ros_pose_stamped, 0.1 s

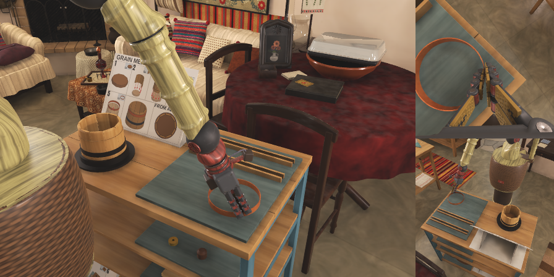R 448 -394 56, 29 -26 -92, -67 -74 1, 2. Base. Camera -274 -741 766, 72 46 -51, 53 -85 -1
pose: {position: {x: 0.4481, y: -0.3938, z: 0.0558}, orientation: {x: 0.915, y: -0.351, z: 0.185, w: 0.073}}
gripper: {position: 0.0022}
base: {forward: 0.0000, left: 0.0000, turn_left: 0.000}

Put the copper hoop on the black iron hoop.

pose: {position: {x: 0.4479, y: -0.3924, z: 0.1057}, orientation: {x: 0.915, y: -0.351, z: 0.185, w: 0.072}}
gripper: {position: 0.0000}
base: {forward: 0.0000, left: 0.0001, turn_left: 0.000}
